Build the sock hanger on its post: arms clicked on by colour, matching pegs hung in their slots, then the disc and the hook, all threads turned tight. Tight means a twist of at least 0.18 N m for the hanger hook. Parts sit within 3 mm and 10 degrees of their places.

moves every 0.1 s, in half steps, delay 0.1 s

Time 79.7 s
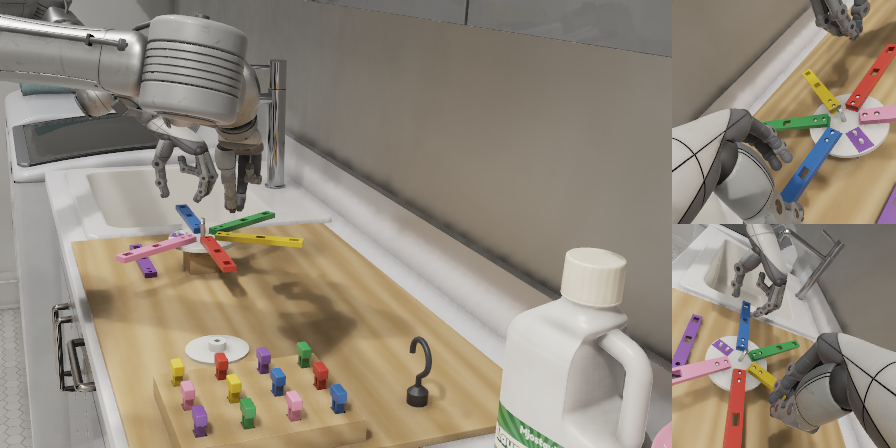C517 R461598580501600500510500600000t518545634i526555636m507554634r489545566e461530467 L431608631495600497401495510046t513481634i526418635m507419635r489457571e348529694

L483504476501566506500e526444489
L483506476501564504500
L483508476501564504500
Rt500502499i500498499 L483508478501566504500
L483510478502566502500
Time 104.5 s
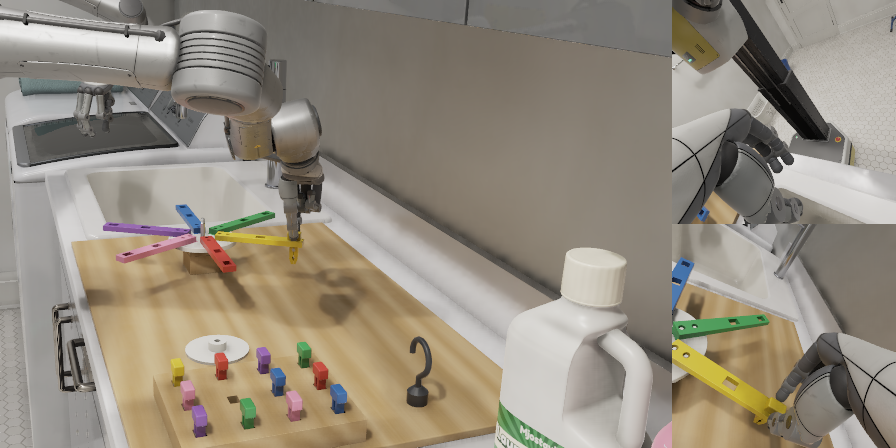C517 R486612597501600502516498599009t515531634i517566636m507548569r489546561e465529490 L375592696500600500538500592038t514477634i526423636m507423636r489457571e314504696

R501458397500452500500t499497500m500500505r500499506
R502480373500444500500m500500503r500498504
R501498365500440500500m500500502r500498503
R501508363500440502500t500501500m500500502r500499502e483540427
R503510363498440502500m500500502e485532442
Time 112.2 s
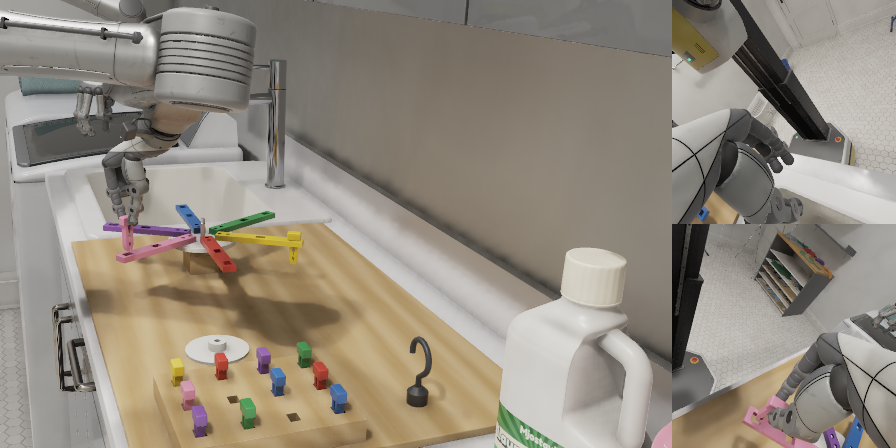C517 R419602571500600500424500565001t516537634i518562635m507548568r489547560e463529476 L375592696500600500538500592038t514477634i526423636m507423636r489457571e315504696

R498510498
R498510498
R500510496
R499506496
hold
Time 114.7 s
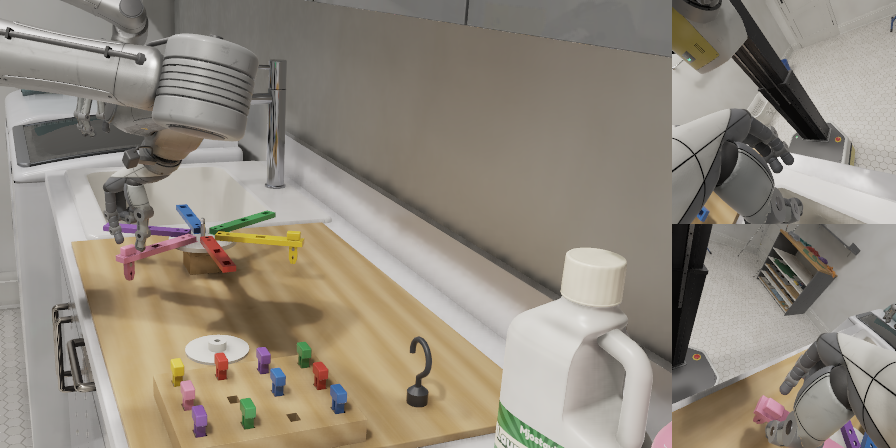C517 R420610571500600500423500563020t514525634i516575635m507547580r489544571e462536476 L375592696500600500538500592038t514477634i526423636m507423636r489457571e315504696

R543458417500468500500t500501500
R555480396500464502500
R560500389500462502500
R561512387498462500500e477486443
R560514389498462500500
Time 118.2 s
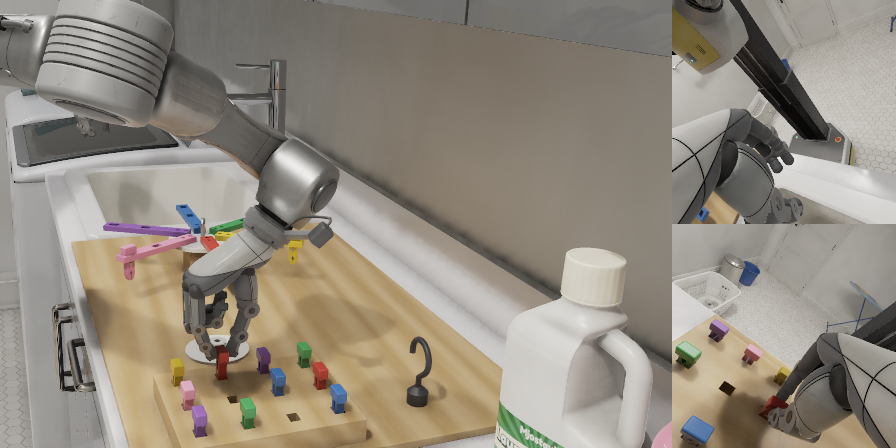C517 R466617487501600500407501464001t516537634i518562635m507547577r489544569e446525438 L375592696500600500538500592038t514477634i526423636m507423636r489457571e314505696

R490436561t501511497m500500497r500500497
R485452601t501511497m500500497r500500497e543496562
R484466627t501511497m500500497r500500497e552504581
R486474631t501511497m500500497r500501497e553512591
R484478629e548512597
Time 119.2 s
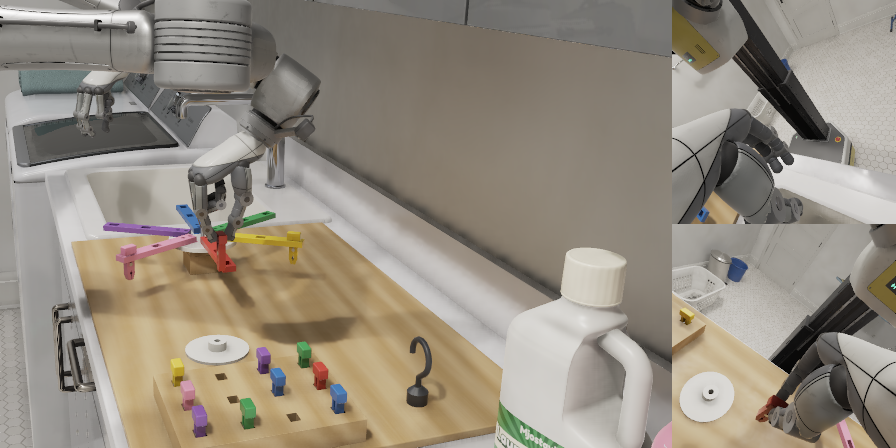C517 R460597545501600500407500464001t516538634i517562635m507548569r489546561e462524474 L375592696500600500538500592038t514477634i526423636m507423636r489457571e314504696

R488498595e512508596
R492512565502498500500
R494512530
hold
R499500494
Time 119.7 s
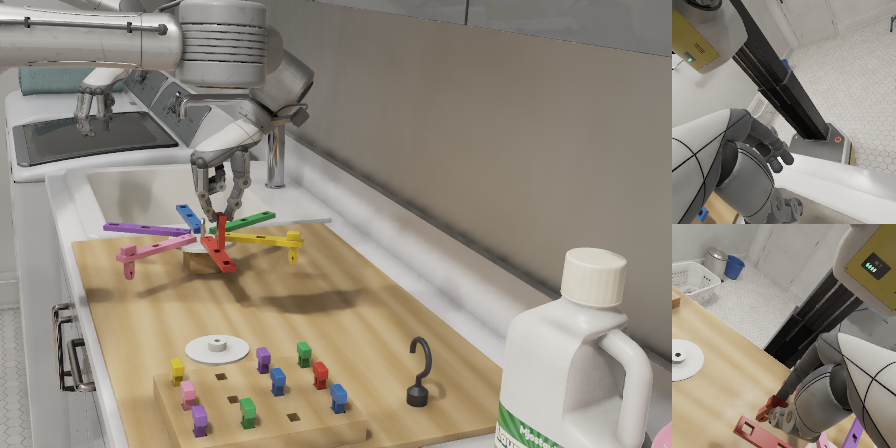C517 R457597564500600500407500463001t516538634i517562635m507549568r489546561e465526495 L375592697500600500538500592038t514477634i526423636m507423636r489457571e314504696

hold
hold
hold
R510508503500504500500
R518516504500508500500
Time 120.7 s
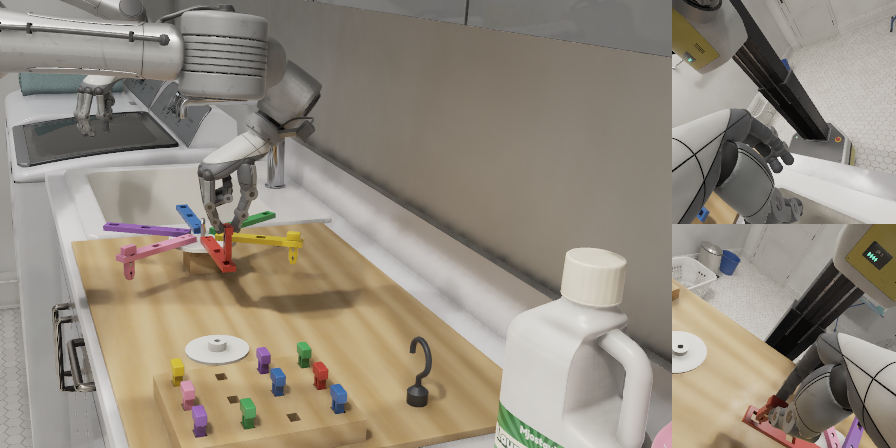C517 R460602565500600500406500467001t516538634i517562635m507549568r489546561e465529496 L375592696500600500538500592038t514477634i526423636m507423636r489457571e314504696

R499510496
R499512496
R498510498
R498506498
hold
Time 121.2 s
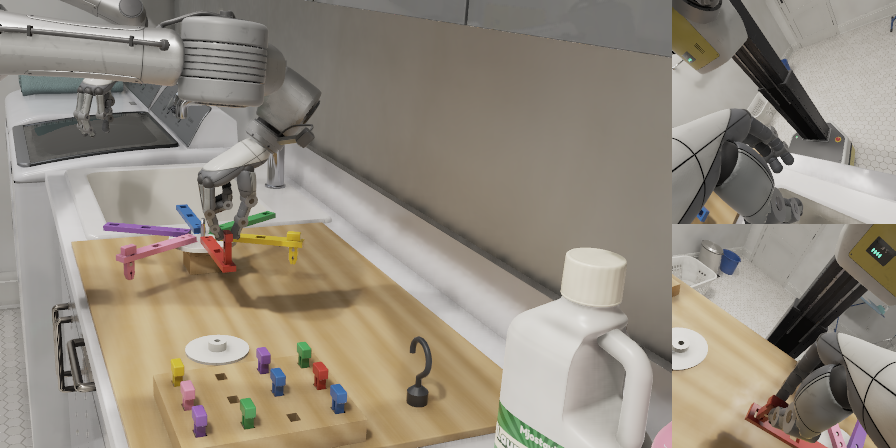C517 R460605565500600500406500467001t516538634i517562635m507549568r489546561e465531496 L375592696500600500538500592038t514477634i526423636m507423636r489457571e314504696

R499498496
hold
hold
hold
R500498496
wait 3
R499526496
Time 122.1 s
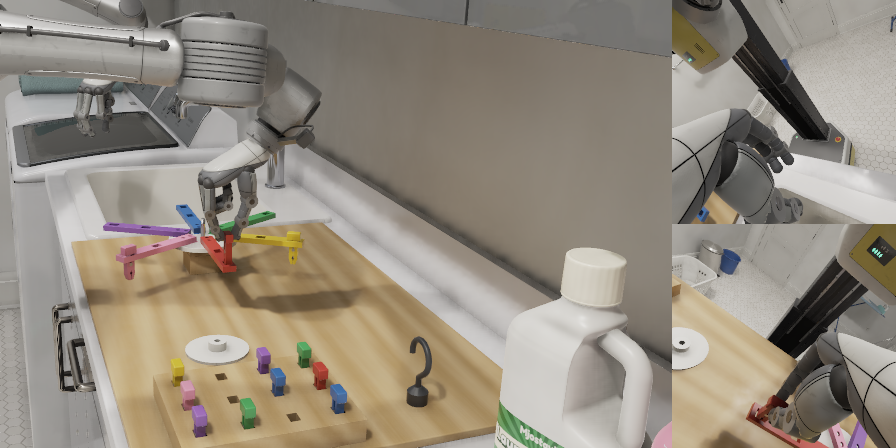C517 R460605565500600500406500467001t516538634i517562635m507549568r489546561e465531496 L375592696500600500538500592038t514477634i526423636m507423636r489457571e314504696

R499552496500500502500
R499546496e498526516
R498524498
hold
R499500496
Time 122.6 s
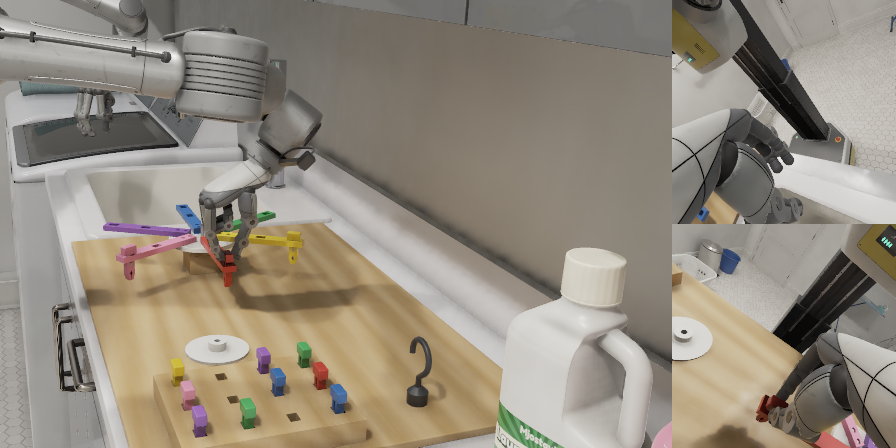C517 R460614565499600500406499467001t516538634i517562635m507549568r489546561e464536497 L375592696500600500538500592038t514477634i526423636m507423636r489457571e314504696

R499498496
hold
Rt501508498i501492498r500501499
R500500498t500503499i500497499r500501500
Rt500499500i500500499r500499500
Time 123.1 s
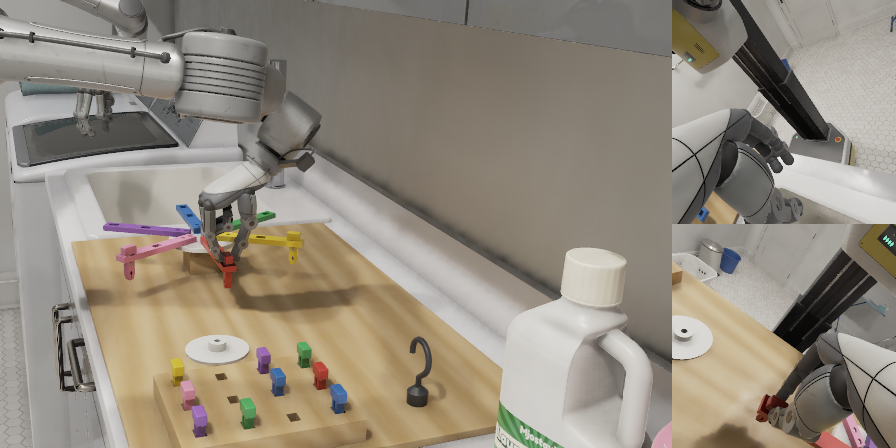C517 R460614565499600500406499467002t516538634i517562635m507549568r489546561e464536497 L375592696500600500538500592038t514477634i526423636m507423636r489457571e314504696

R498500498i500501500r500499501
Rt500499500i500501500
Ri500501500
R499494496t500497500i500503500
R497470490t499494500i499507500m500499503r500499503
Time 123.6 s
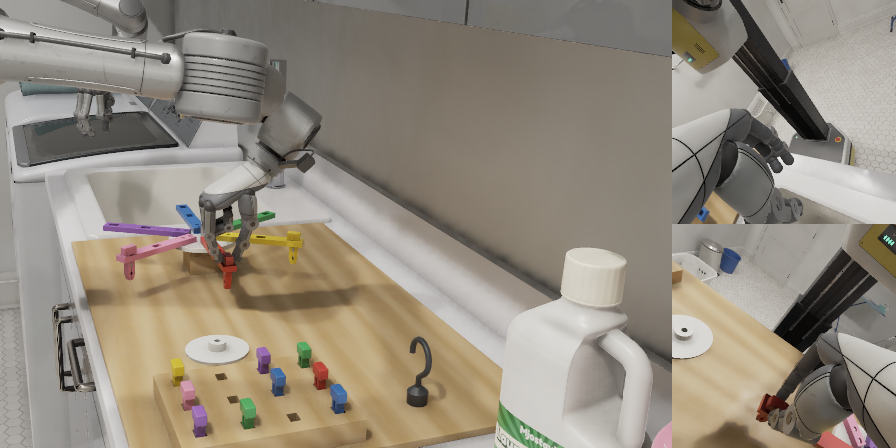C517 R460614565499600500406499467005t516536634i517564635m507549568r489546561e464536498 L375592696500600500538500592038t514477634i526423636m507423636r489457571e314504696

R499448478t498491500i499510500m500498505r500499506
R498454439m500499508r500499506
R497476399500498500500r500499506e495476413
R497496377m500500505r500499504e489482398
R498504373e482484399
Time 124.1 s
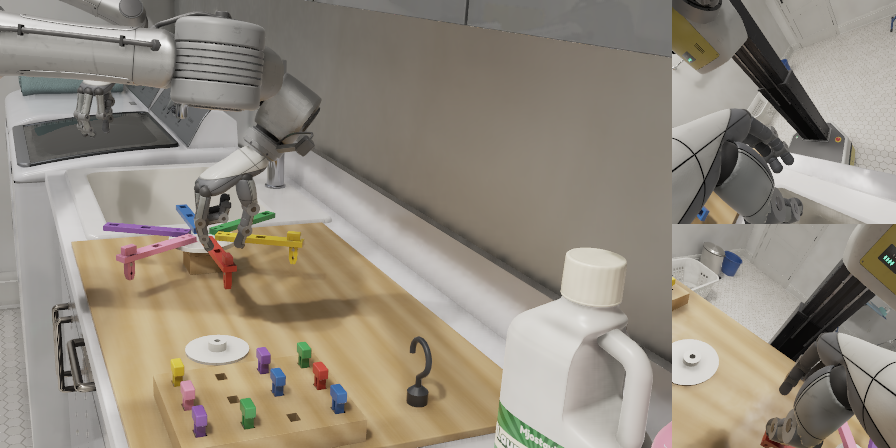C517 R460606553500600500406500466018t515527634i516575635m507547576r489544568e464530485 L375592697500600500538500592038t514477634i526423636m507423636r489457571e314504696

R498510375m500500502r500500501e478490401
R499506377m500500502r500500501e472488406
R497508377e465484409
R495508376498498500500 Le508502501
R497506377
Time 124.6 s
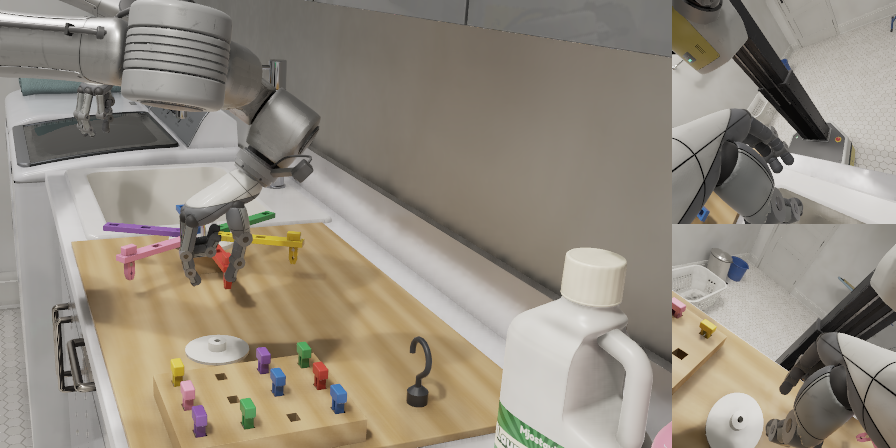C517 R460608520500600501406500466019t515526634i516575635m507546579r489543571e457525457 L375592696500600500538500592038t514477634i526423636m507423636r489457571e314505696

R498506375
R498510375
R498508375500498500500
R497508379
R496510387
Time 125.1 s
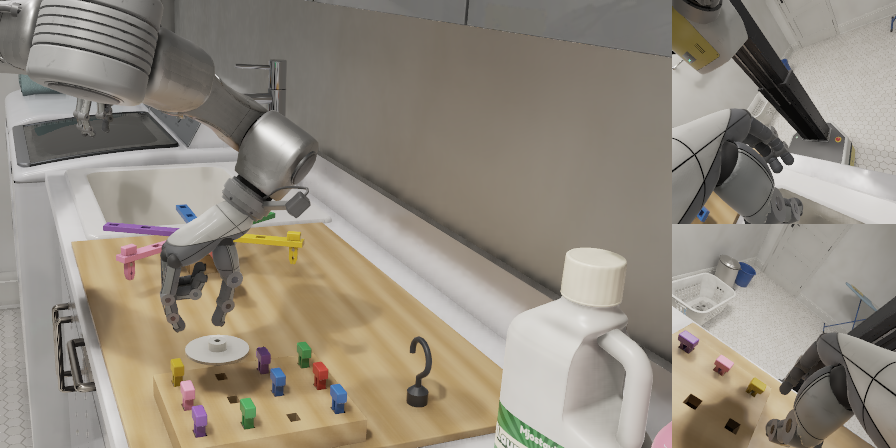C517 R459610488500600501406500465019t515526634i516575635m507546580r489543571e443520434 L375592696500600500538500592038t514477634i526423636m507423636r489457571e314504696

R497520413
R499528443
R499520474
hold
R498498500
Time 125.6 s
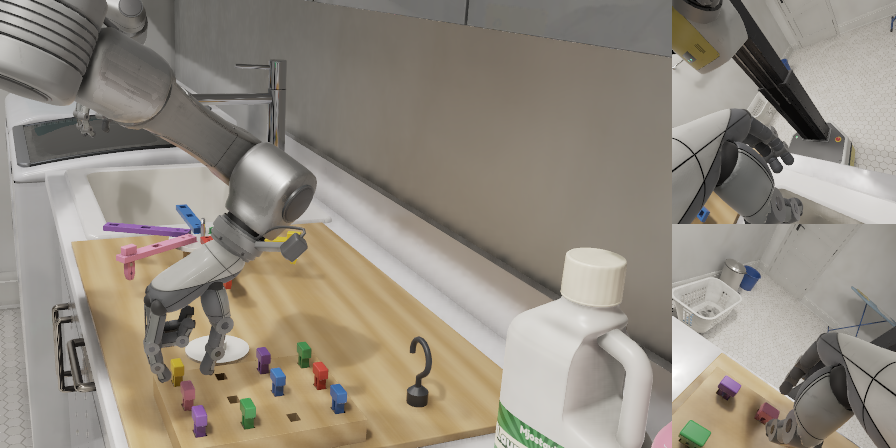C517 R459615468500600501407500464019t515526634i516575635m507546580r489543571e434518426 L375592696500600500538500592038t514477634i526423636m507423636r489457571e315504696

hold
hold
hold
hold
R498500502
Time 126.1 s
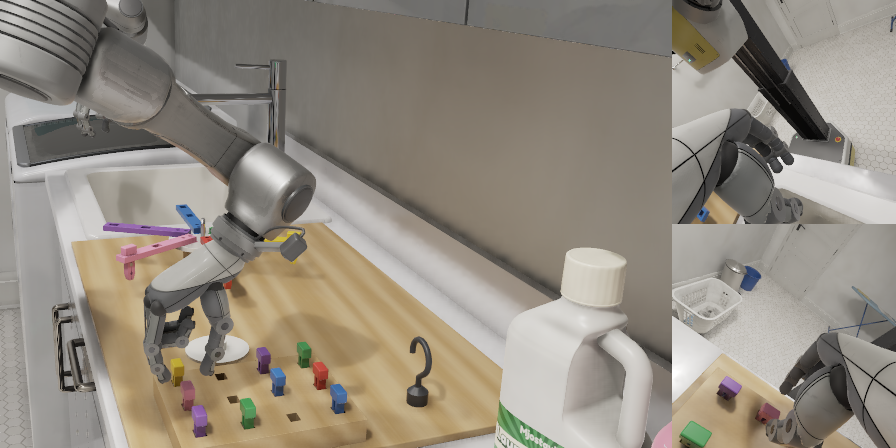C517 R459615468500600500407500464019t515526634i516575635m507546580r489543571e434518426 L375592696500600500538500592038t514477634i526423636m507423636r489457571e315504696

hold
hold
R498498500
hold
R498504500t501504500i500497500
R500516500t501505500i500495500
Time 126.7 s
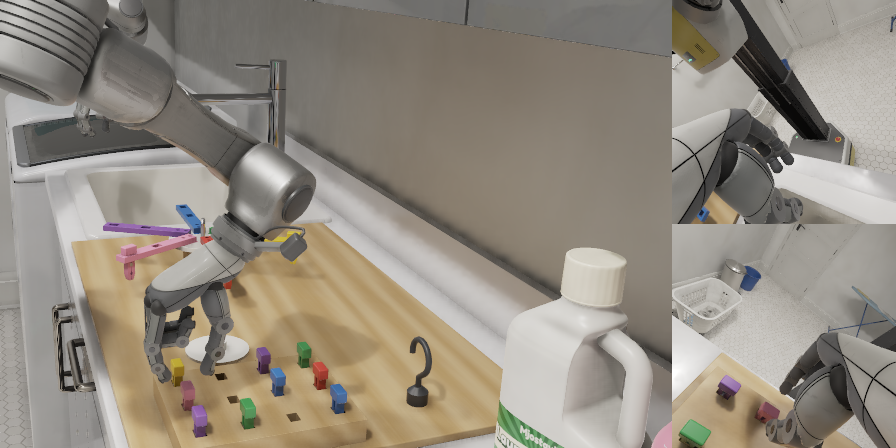C517 R459615468500600500407500464019t515526634i516575635m507546580r489543571e434518426 L375592696500600500538500592038t514477634i526423636m507423636r489457571e315504696

R500522500t501505500i500495500
R498520498t501504500i500495500
R498514498500502498500t501504500i500495500
R498508500t500504500i500495500
Rt501504500i501494500
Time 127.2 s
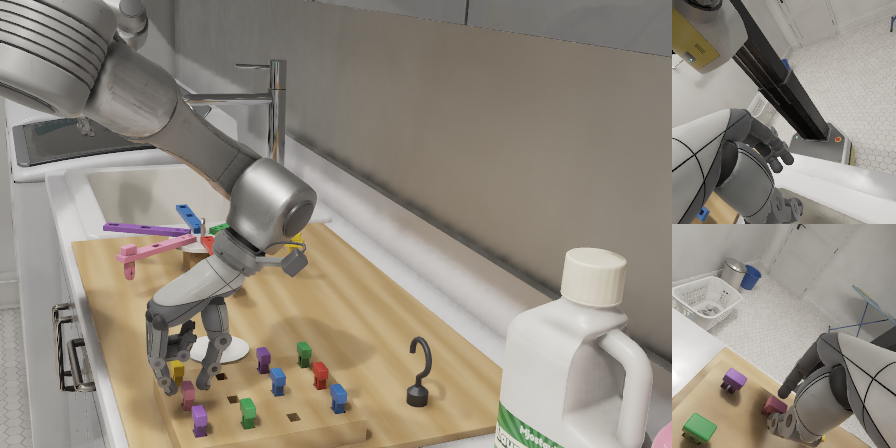C517 R459620468500600500406500465008t516533634i517568636m507547580r489543571e435521427 L375592696500600500538500592038t514477634i526423636m507423636r489457571e315504696

Rt501504500i501494500
Rt501504500i501494500
Rt500501499i500498499
Rt501506498i501494497m500500499r500500499
Rt501510497i501490496m500500497r500500497
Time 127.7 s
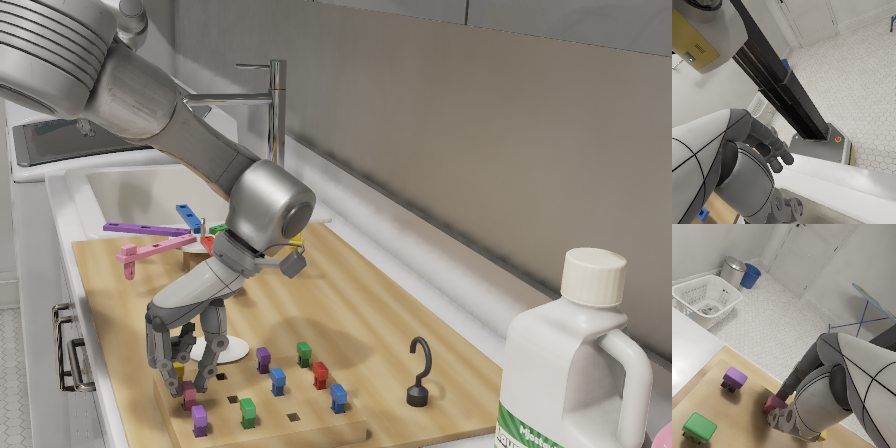C517 R459620468501600500406501465002t516536635i517563636m507547580r489543571e435521427 L375592696500600500538500592038t514477634i526423636m507423636r489457571e315504696

R498494498t501512496i501489496m500500496
R498482498t501511497r500500497
R496464500t501511497m500500497r500500497
R496442500500504500500t501511497i502490497m500500497r500500497e494468499
R494426517500510500500t501511497m500500497r500500497e492464499
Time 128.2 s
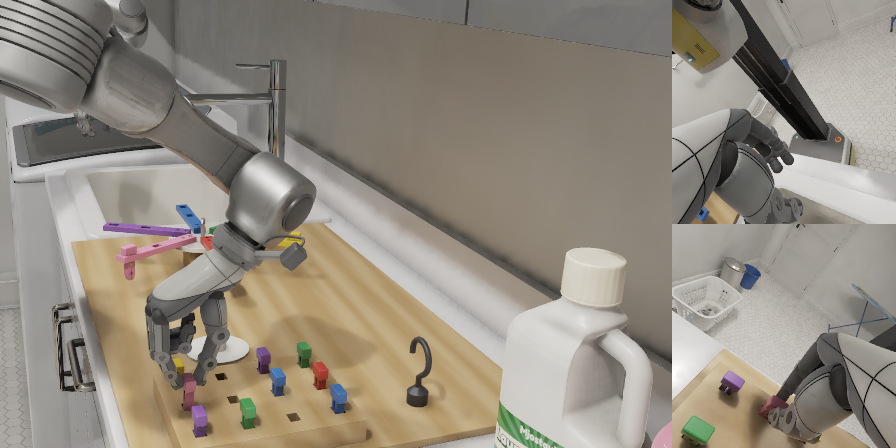C517 R459617468501600500406501465001t516537634i517562635m507547576r489544567e434519426 L375592696500600500538500592038t514477634i526423636m507423636r489457571e315504696

R486416549500520500500t501511497m500500497r500501497
R476430582500528502500t500510497m500500497r500501497
R469456605500530502500t500510497i501489496m500500497r500501497
R465480617500530502500t500510497m500500497r500501498
R465490621502530502500t501510496m500501498e545512544
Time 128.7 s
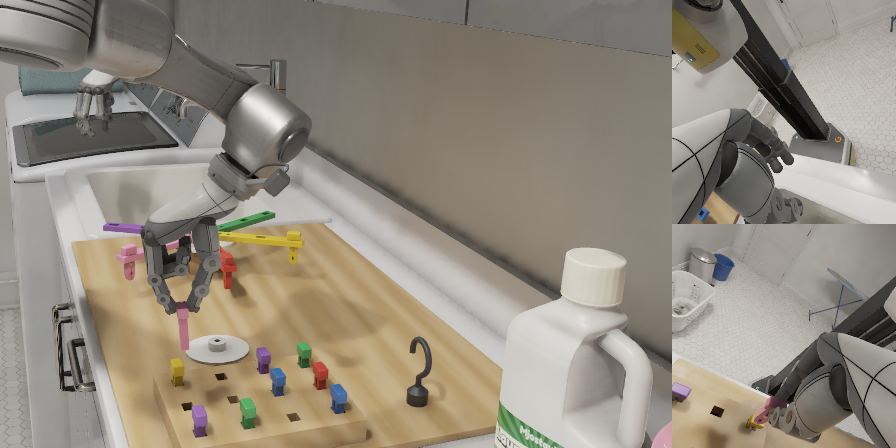C517 R455599484501600500401501483001t516538634i518562635m507547571r489545562e435512428 L375592696500600500538500592038t514477634i526423636m507423636r489457571e315504696

R464492623502530500500t501510497m500501498r500502499e550512555
R464494623502530500500t501511497e548516554
R463494622504530500500t501511497m500501499e545518556
R463494622504530500500t501511497e546520564
R463492622502530500500t501511497e546514570
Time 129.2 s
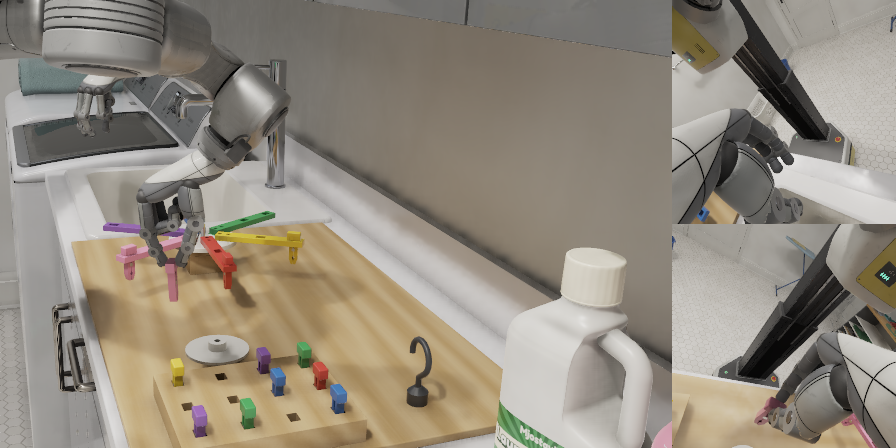C517 R446597516501600499400501510002t516537634i517562635m507548568r489547560e447516441 L375592696500600500538500592038t514477634i526423636m507423636r489457571e315504696

R463492622504530500500t501511497
R464492623504530500500t501511497
R465494621504530500500t501511497e538514583
R465494621504530500500t501511497
R463494620504530500500t501511497
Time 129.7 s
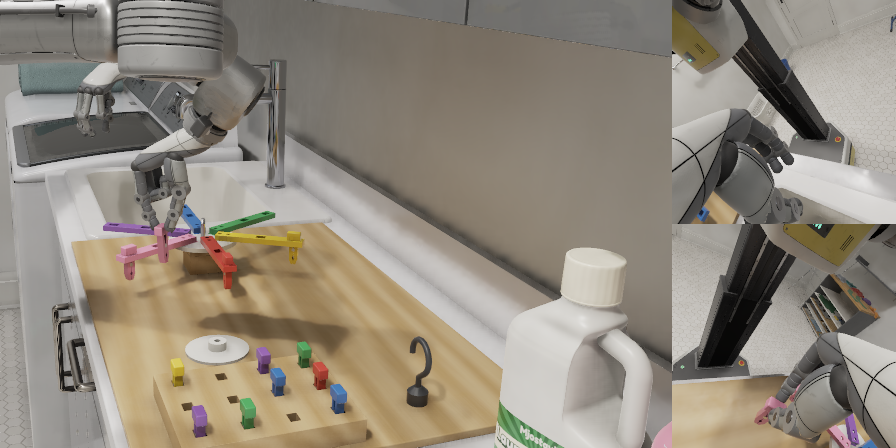C517 R437595548501600499407501536002t516537634i517562635m507549568r489547560e458519460 L375592696500600500538500592038t514477634i526423636m507423636r489457571e314504696

R463494620504530500500t501511497e527510594
R465494619504528500500t501511496e522506599
R469502603504526500500t501511496e515508589
R476516576504522500500t501511497e508512564
R485518542504514500500t501511497i502490497e505514537 Le506504501
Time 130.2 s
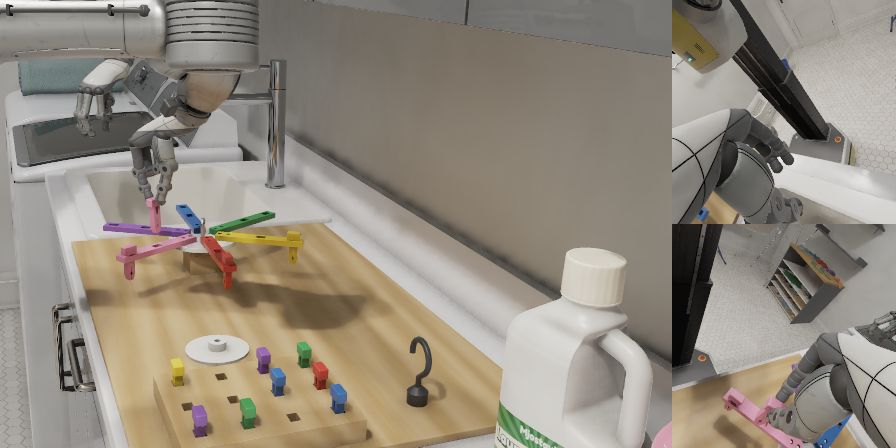C517 R429595579500600499419501558002t516538634i517562635m507549568r489547560e464520484 L375592696500600500538500592038t514477634i526423636m507423636r489457571e314504696

R492510515t501511497e502512516
Rt501511497e501508506
Rt500510496
Rt500510496
R503504494502502502500t500510496
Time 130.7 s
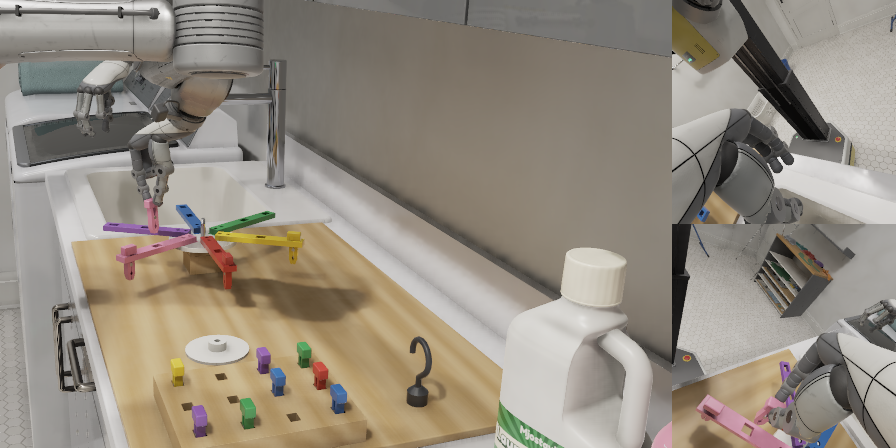C517 R427597585500600500422500563002t516538634i518562636m507549568r489547560e465521489 L375592696500600500538500592038t514477634i526423636m507423636r489457571e314504696

R512512487505504507500t500510497
R514518484507504509500t500510497
R509518489t500510497
R503514494t500510497
R496510498t500510497
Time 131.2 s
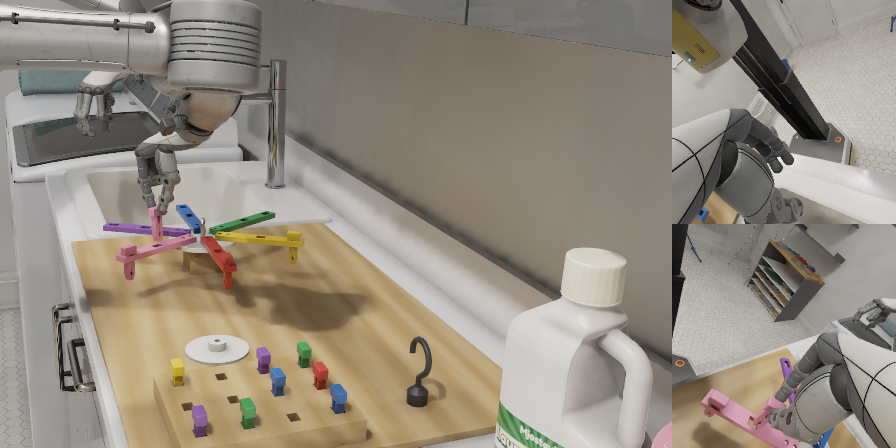C517 R429601583495600504424494565002t516538634i518562636m507549568r489547560e464526484 L375592696500600500538500592038t514477634i526423636m507423636r489457571e314504696

R496506500t500510497
R498508498t500510497
R500510496t500510497
R499512496t500510497
R499508496t500510497
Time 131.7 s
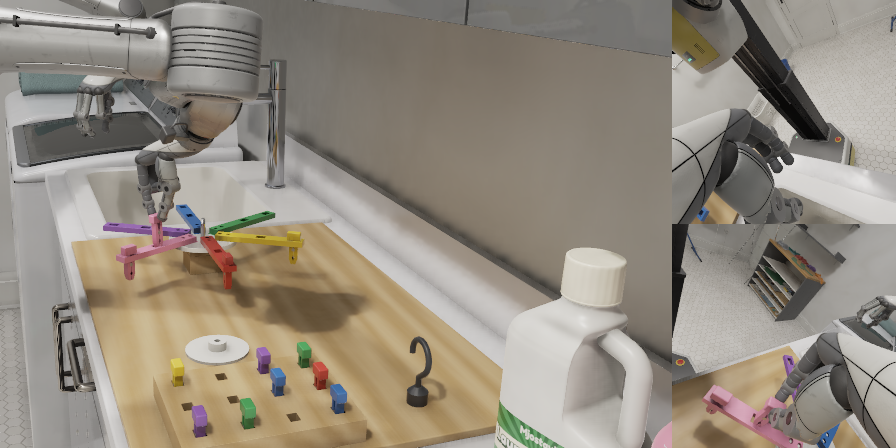C517 R429604583495600503424494564002t516538634i518562636m507549568r489547560e464528485 L375592696500600500538500592038t514477634i526423636m507423636r489457571e314504696

R498504498t500510497
R498500498t500510497
Rt501510497
Rt501510497
Rt501510497
Rt501510497
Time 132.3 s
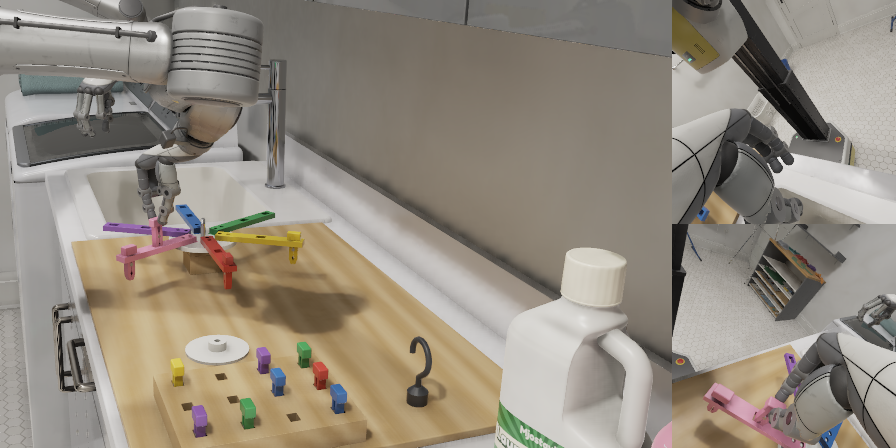C517 R429605583495600503424494564002t516538634i518562636m507549568r489547560e464529485 L375592696500600500538500592038t514477634i526423636m507423636r489457571e314504696

R499498494
hold
hold
hold
R498526498
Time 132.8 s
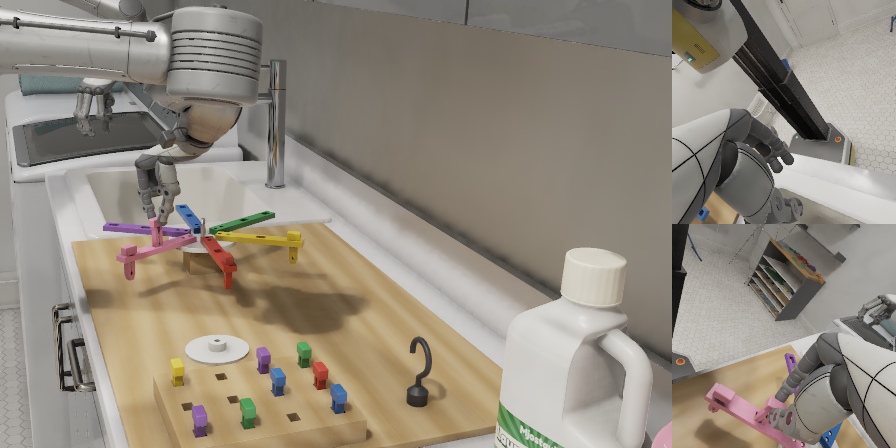C517 R429605583495600504424494564002t516538634i518562636m507549568r489547560e464529485 L375592696500600500538500592038t514477634i526423636m507423636r489457571e314504696

R498552498498498500500e500532514
R498546498e500528514
R500522498e501510510
R499508496e500508504
Re500506504
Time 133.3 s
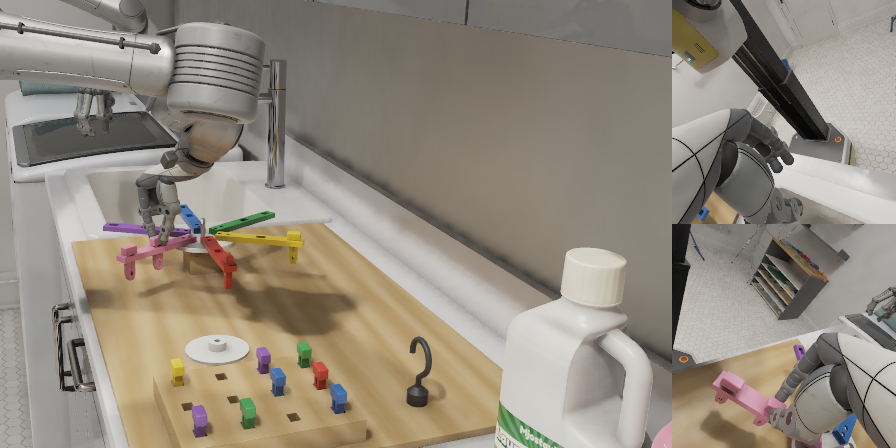C517 R429613583495600502423495564002t516538634i518562636m507549568r489547560e464533487 L375592696500600500538500592038t514477634i526423636m507423636r489457571e314504696

hold
hold
hold
R498500498
Rt501508498i501492497
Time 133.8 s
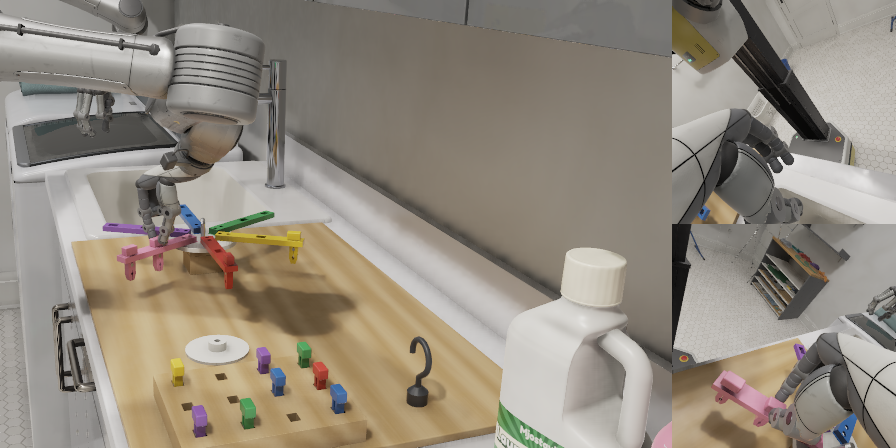C517 R429613583495600502423495564002t516538634i518562636m507549568r489547560e464534486 L375592696500600500538500592038t514477634i526423636m507423636r489457571e314504696

Rt500503499i500497499
R499502496t500499500i500501500
hold
Ri500501500
R500498498t500499500i500501500
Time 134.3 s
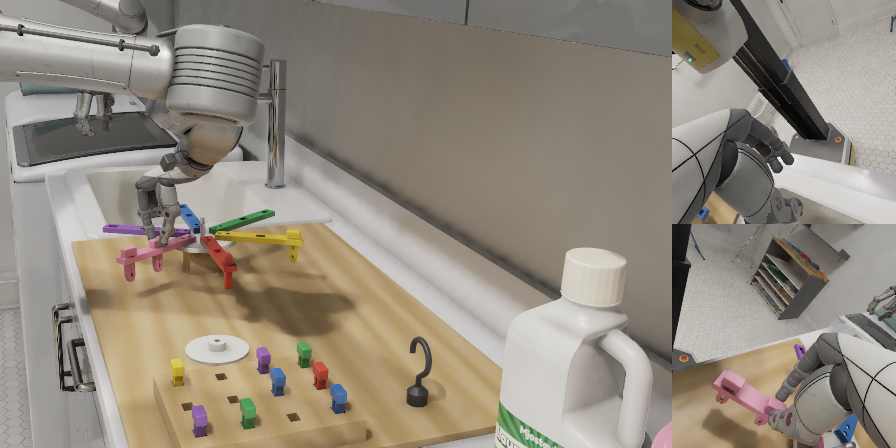C517 R429614583495600502423495564004t516536634i518563636m507549568r489547560e464534486 L375592696500600500538500592038t514477634i526423636m507423636r489457571e314504696

R500492496t500497500i500503500
R499468490500496500500t499493500i499509500m500499503r500499503
R503446474500490500500t499490500i499511500m500499504r500497506
R514456435500480498500t499493500i499508500m500499508r500497507e496470453
R523478394500470498500r500498507e487482426 Le510502501
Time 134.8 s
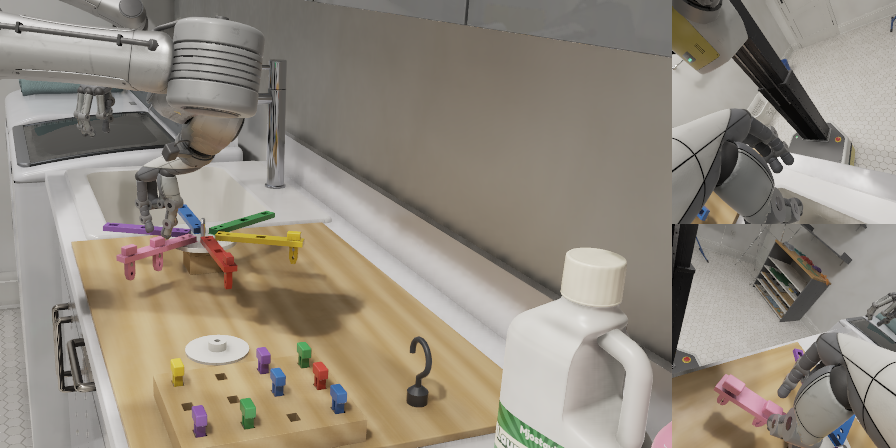C517 R430608581495600502421495561015t515529634i517572636m507548570r489545563e464531484 L375592696500600500538500592038t514477634i526423636m507423636r489457571e314504696

R528496372500466500500m499500506e483492413
R529504369500464500500m499500502r500500503e478494419
R529510369498462500500m500500502e477494427
R530508373498462498500m500500502e474490432
R530508373498464498500e470488432
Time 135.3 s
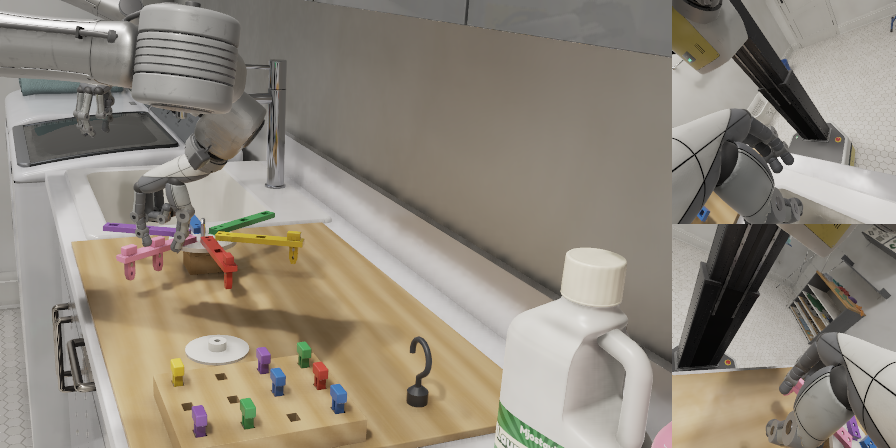C517 R437606550496600503406496535020t515526634i517576636m507547578r489543571e459527462 L375592696500600500538500592038t514477634i526423636m507423636r489457571e315504696

R528508371498464498500m500500502e470486438
R531508369496464498500e469480444
R531510369496464498500
R530510371496464498500
R531508369496464498500
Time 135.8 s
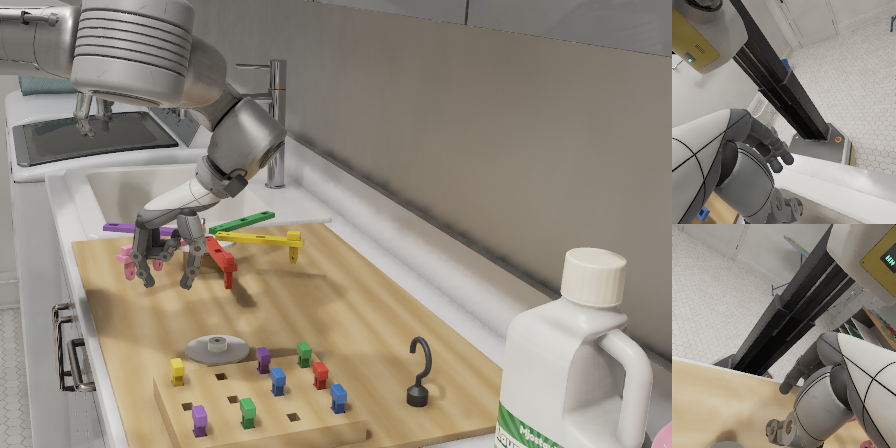C517 R445609517498600502400498503020t515526634i517576636m507547580r489543571e449522444 L375592696500600500538500592038t514477634i526423636m507423636r489457571e314505696

R528508371496464498500
R527512378497466496500e467482462
R520522404499470496500e479490477
R514528435498478498500e490508487
R506520467496488500500e499514496
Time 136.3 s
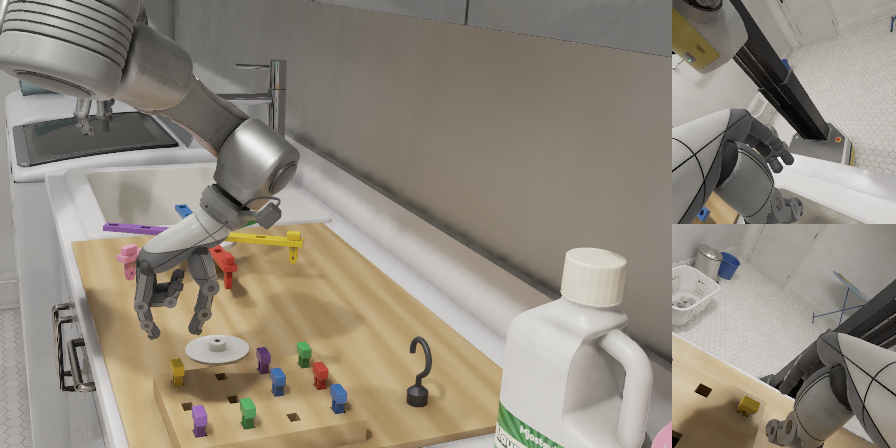C517 R453612486500600502404501473020t515526634i517576636m507547580r489543571e439518431 L375592696500600500538500592038t514477634i526423636m507423636r489457571e314504696

Re504508502
hold
hold
R496500498
hold
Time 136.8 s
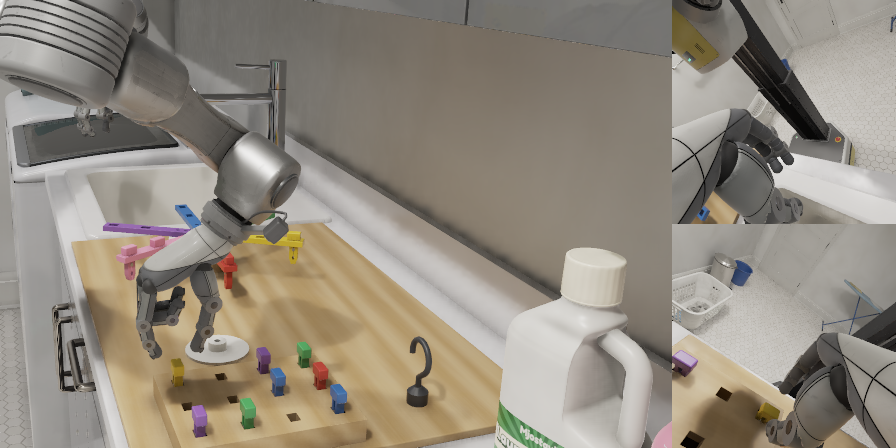C517 R454615482500600500405500468020t515526634i517576636m507547580r489543571e439520430 L375592696500600500538500592038t514477634i526423636m507423636r489457571e315504696

hold
R498500500
hold
hold
hold
R498510500502498500500t500502501i499496500
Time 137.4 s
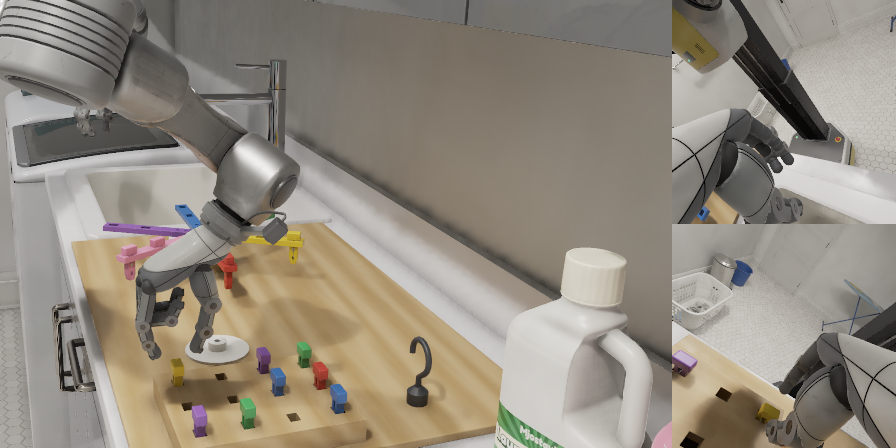C517 R454615482500600500405500468020t515526634i517576636m507547580r489543571e439520430 L375592696500600500538500592038t514477634i526423636m507423636r489457571e315504696

R498522500t501504501i500494500
R498524500500498500500t501504500i500494499
R500518500t501506500i500494500
R500510500t501505500i500495500
R498504500t501504500i501495500
